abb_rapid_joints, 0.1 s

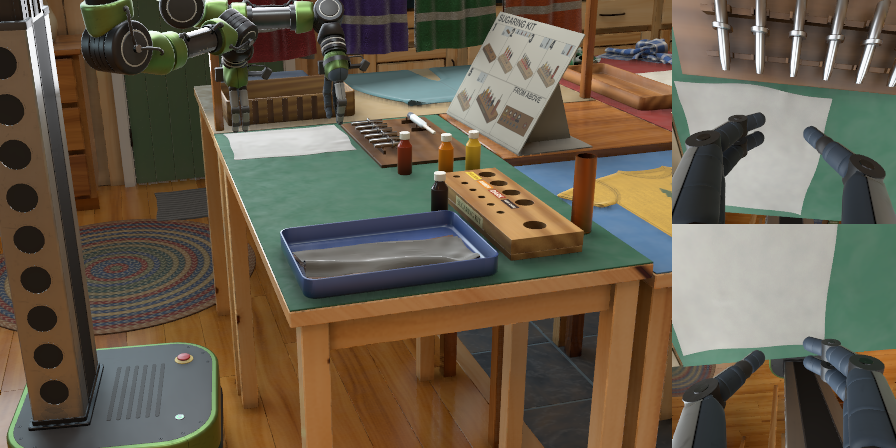R joints -48 2 91 31 -68 127, 334 142 872, 0 -1 -100, 11 -99 1, 42, tips 0 -30 145, 12 29 147, -12 29 147. L joints 1 16 73 39 -86 94, 572 166 872, 0 2 -100, 11 -99 -2, 42, tips 0 30 146, 12 -29 147, -12 -29 147. Torso joints 748. Base. Camera 325 -1884 1389, 11 93 -36, 99 -13 -3
T_ROB_R: MoveAbsJ [-48.5,1.8,91.3,30.8,-67.7,126.6], vmax, fine, tool0;
T_ROB_R: g_MoveTo 41.6;
T_ROB_R: Set_thumb [0.0,-29.9,145.5];
T_ROB_R: Set_index [11.5,28.9,146.6];
T_ROB_R: Set_middle [-11.5,28.8,146.5];
T_ROB_L: MoveAbsJ [1.3,16.2,73.0,38.9,-86.2,93.5], vmax, fine, tool0;
T_ROB_L: g_MoveTo 41.9;
T_ROB_L: Set_thumb [0.0,30.2,145.6];
T_ROB_L: Set_index [11.5,-28.5,147.1];
T_ROB_L: Set_middle [-11.5,-29.0,146.9];
Set_torso [747.8];
Set_base [0.0,0.0,0.0];

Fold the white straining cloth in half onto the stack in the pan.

T_ROB_R: MoveAbsJ [-49.7,4.0,87.4,30.7,-65.5,126.7], vmax, fine, tool0;
T_ROB_R: g_MoveTo 42.0;
T_ROB_R: Set_thumb [0.0,-30.1,145.5];
T_ROB_R: Set_index [11.5,29.0,146.8];
T_ROB_R: Set_middle [-11.5,29.1,146.7];
T_ROB_L: MoveAbsJ [3.0,17.0,70.5,39.1,-85.9,91.2], vmax, fine, tool0;
T_ROB_L: g_MoveTo 41.5;
T_ROB_L: Set_thumb [0.0,29.6,145.5];
T_ROB_L: Set_index [11.5,-28.4,147.0];
T_ROB_L: Set_middle [-11.5,-28.4,146.8];
